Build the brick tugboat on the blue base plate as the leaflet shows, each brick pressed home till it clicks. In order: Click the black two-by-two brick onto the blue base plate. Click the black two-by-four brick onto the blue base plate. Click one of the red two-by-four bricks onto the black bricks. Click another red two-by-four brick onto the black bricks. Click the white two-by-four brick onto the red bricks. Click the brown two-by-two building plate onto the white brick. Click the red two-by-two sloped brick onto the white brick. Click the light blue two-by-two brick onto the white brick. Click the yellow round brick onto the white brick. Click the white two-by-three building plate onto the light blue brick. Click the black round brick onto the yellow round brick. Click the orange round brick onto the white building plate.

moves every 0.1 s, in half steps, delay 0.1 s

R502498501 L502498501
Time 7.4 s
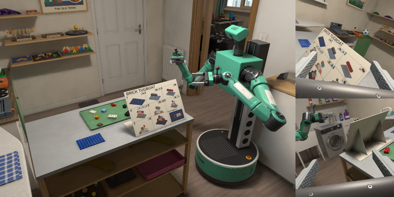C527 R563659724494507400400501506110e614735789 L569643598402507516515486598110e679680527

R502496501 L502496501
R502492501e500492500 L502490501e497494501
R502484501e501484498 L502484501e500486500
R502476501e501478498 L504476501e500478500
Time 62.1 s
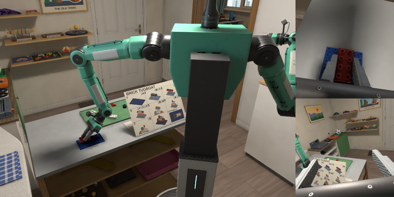C527 R651574588414507551551502586110e684650513 L395714533438569463449500586030e408586547

hold
L501526498503500493500
hold
hold
L501512498501500496500
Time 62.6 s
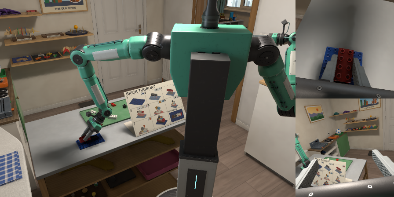C527 R651574588414507551551502586110e684650514 L395714533438569463449500586030e408586547

L501502498499500497515
L501500498498500499500
L499496497500500500500
hold
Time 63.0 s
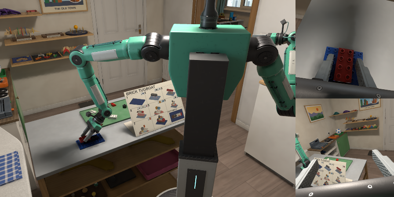C527 R649573589414507551551501586110e685650514 L395715533438569462449501586045e408586547

hold
hold
hold
hold
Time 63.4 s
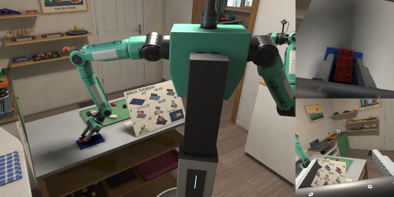C527 R650573588414507551551502586110e685650514 L396714533438569463449501586045e408586547

hold
L503500499
hold
hold
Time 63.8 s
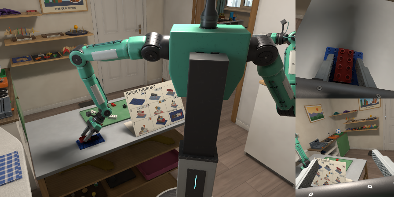C527 R649573588414507551551502586110e685650514 L396714533438569463449501586045e408586547

hold
L501474498
L499454504
L483458532
L468476565
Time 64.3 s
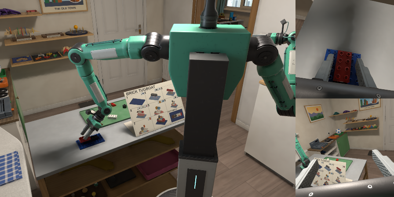C527 R649573588414507551551502586110e685650514 L395708535438569463449501586045e406580545

L467484590501498498500
L477488601501496496500
L489490603503496497500
L505492603503494497500
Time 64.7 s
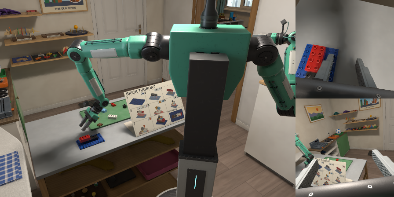C527 R649573589414507551551502586110e685650514 L389705555440570462447501585045e407580546

L518492602504494495500
L527494601504494495497
L537496598504492495500
L545496597505492493500
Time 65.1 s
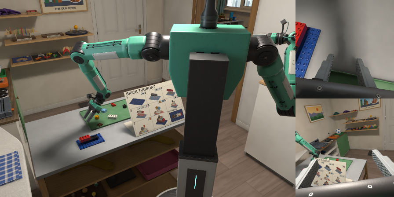C527 R649573588414507551551502586110e685650514 L393704578444573461443501582042e409586553

L551496593507492494500e521530545
L557498589507492494500e525530551
L562500587507492494500
L567502582505490493500
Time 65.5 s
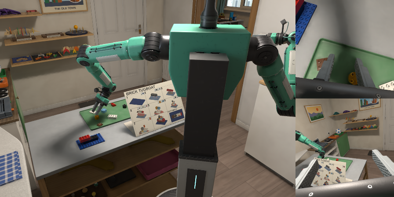C527 R649573589414507551551502586110e685650513 L405704598451577460438500578042e414592562

L572502580505490493500
L576502575507490494500
L582502571507492494500
L586504566506492496500
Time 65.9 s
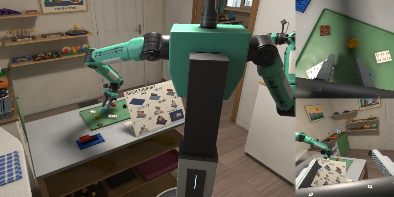C527 R649574589414507551551502586110e685650513 L420705615458581460432501573042e422600572

L589504563506492496500
L591506557507490494500e547526551
L594506550507492494500
L598506545506492496500
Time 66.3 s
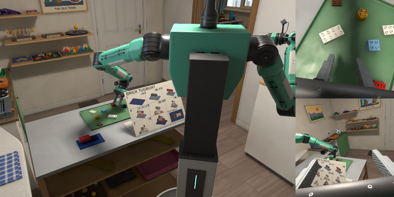C527 R649574589414507551551502586110e685650513 L440707629463584461427500569042e432605583

L602508536506492496500
L603510528506494496500
L604510515506494496500
L606510505505494498500e547522529
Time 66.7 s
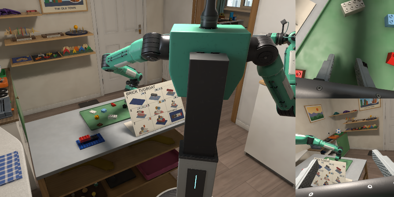C527 R650574589414507551551502586110e685650513 L462709637468587463424500565042e442611589

L605512490e544520524
L599512479501498498500e540522518
L577512473
L553508476
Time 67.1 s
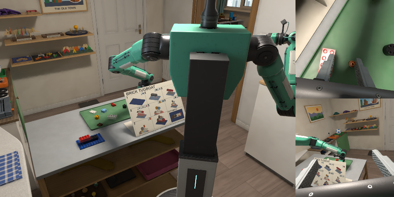C527 R650574589414507551551502586110e685650513 L484712634470588463422500563042e450616593

L526502484
hold
L501498498
hold
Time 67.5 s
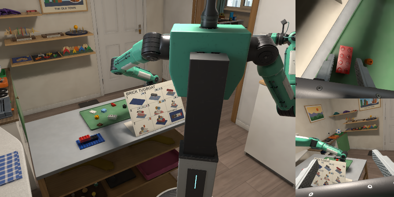C527 R650574588414507551551502586110e685650513 L490713632470588463422500562042e451617593

L499502497
L496514494
L492528493
L494534493
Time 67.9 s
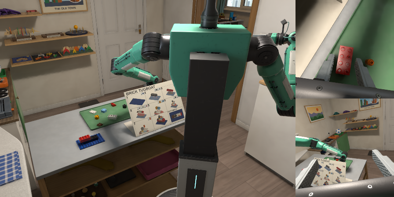C527 R650574588414507551551502586110e685650513 L489716631470588463422500563042e451618593

L497530497
L499516497
hold
hold
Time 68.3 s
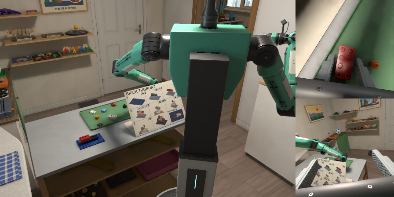C527 R650574589414507551551502586110e685650513 L488721631470588463422500563042e453620593

L498498499503500499460
L498500499503500499460
L501500498500500500460
hold
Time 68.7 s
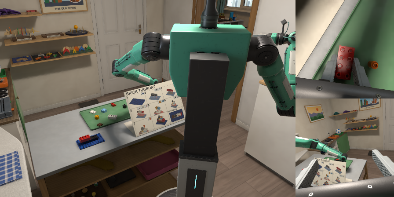C527 R650574588414507551551501586110e685650513 L488721631471588464422500562031e453620592

hold
hold
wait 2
L499476497
L494454500
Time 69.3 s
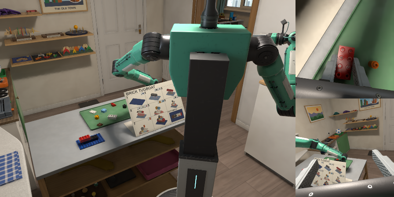C527 R650574588414507551551502586110e685650513 L488720631471588463422500563031e452620592

L463456513
L430472526e475472499
L408482526500502500500e472472495
L399484516
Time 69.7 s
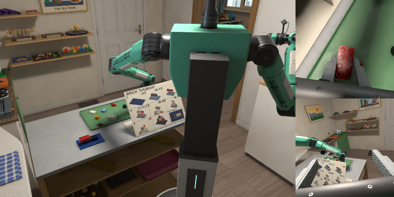C527 R650574588414507551551502586110e685650513 L478712635471588463422500563031e445614591

L394482501500504500500
L394482490500506500500
L397484477502508501500
L402484466502508501500
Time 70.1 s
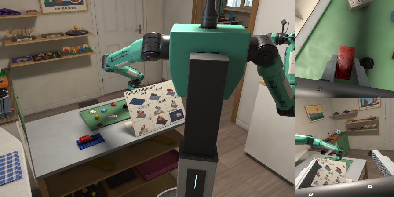C527 R649574588414507551551502586110e685650513 L456709635469588465425500566031e434608584

L404486456500510500500
L408486449500510500500
L413488442500510500500e452460453
L416488435499510502500
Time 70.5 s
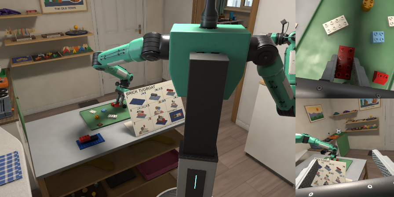C527 R649574588414507551551502586110e685650513 L435706625467588467430500571031e423600573

L423488429500510500500
L429490423500510500500
L434492416500510500500
L439492414500510500500
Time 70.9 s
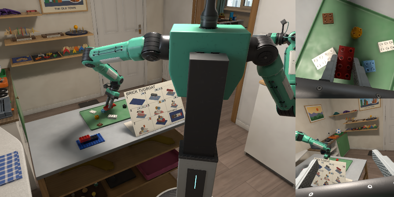C527 R649573588414507551551502586110e685650513 L418704610464588470435500576031e413591561

L445494410500510500500
L453494406500510500500
L462496401500510500500
L469498398500508500500
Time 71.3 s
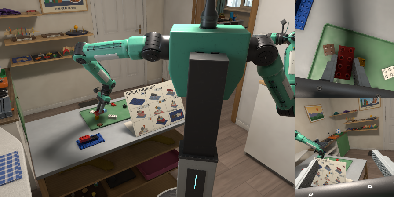C527 R649573588414507551551502586110e685650514 L406703590462588473442500581031e407580549

L478500397499508502500
L489500397500508500500
L502504396500506500500
L513506396500504500500
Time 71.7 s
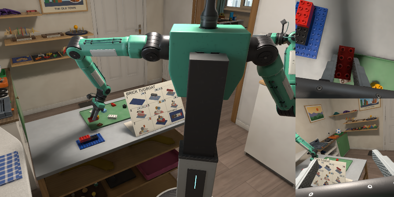C527 R649573588414507551551502586110e685650514 L402704568460588475447500585031e405572542

L527508399
L537508407498502499500
L538506427
L532506450
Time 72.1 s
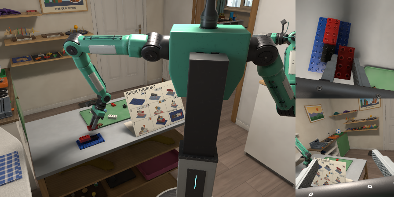C527 R649573588414507551551502586110e685650514 L408706548460588476449500586031e405570540

L519504473
hold
hold
hold
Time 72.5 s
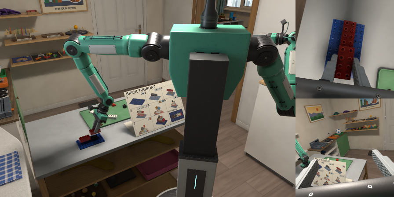C527 R649574589414507551551502586110e685650514 L411707543460588475449501586031e405571540

L501504498
L501510498
L499518497
L499524497
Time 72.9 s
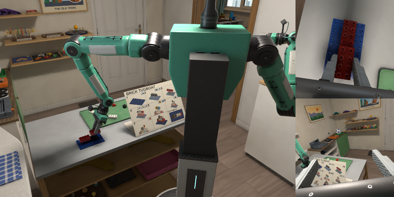C527 R649573588414507551551502586110e685650514 L411709543460588475449501586031e405573541

L497520497
L495514496
L495508496
L499506497
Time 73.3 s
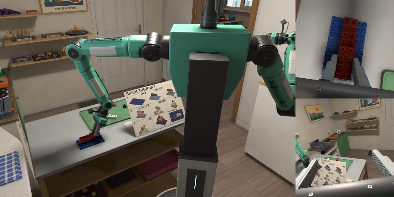C527 R649573589414507551551502586110e685650514 L410713542460588476449501586031e406576543

L501504498
L501504498
hold
hold
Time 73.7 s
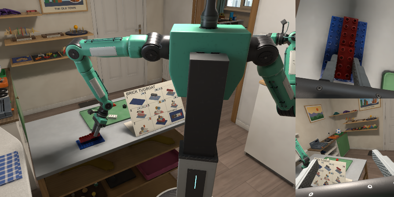C527 R650574588414507551551502586110e685650514 L410713542460588475449501586031e406577543

hold
L501500498
L501496496
hold
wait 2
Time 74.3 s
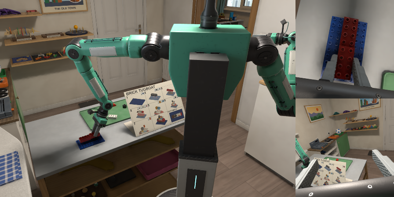C527 R649573588414507551551502586110e685650514 L410713542460588476449501586031e406576543

L501500498
L501504498
L501504498
L501502498
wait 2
L501510498
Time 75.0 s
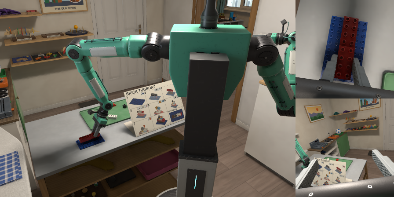C527 R650574588414507551551502586110e685650514 L410714542460588475449501586031e406577543

L501520498503502499500
L501526498503502497500
L501528498502500494500
hold
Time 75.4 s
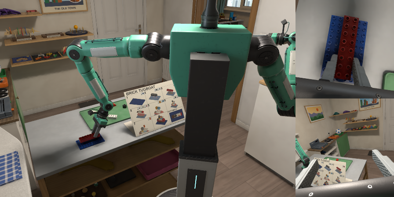C527 R650574588414507551551502586110e684650513 L410714542459588476449500586031e406578543

hold
hold
L501514498501500496500
L501502498501500498515
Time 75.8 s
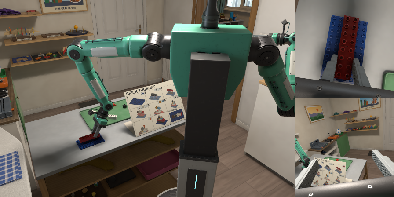C527 R650574588414507551551502586110e685650514 L410714542459588476449500586031e406578543

L501500498
L499496497500500500500
hold
L503496497
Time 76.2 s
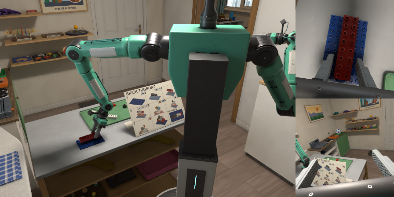C527 R649573589414507551551501586110e685650514 L410715542459588476449500586046e406578543

hold
hold
hold
L501474498
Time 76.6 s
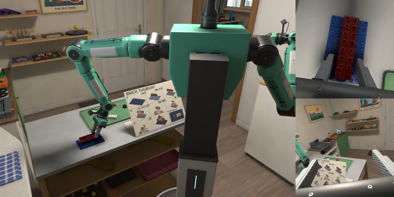C527 R649573588414507551551501586110e685650514 L410715542460588476449500586046e406578543

L497450503500502500500
L472452523499510502500
L450470545499518504500
L449482553498526506500
